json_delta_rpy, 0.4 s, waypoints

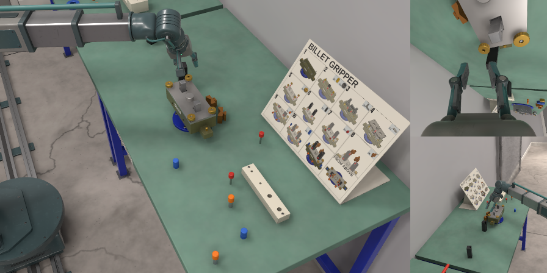R 749 -282 167, 37 27 -89, -88 42 -24, 38. Base. Camera 273 -1321 1027, 32 61 -73, 89 -46 0

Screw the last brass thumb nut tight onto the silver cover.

{"arm": {"position": {"x": 0.7, "y": 0.9, "z": -2.0}, "rotation": {"roll": -20.6, "pitch": -0.3, "yaw": 45.1}}, "base": {"forward": 0.0, "left": 0.8, "turn_left": 0.0}}
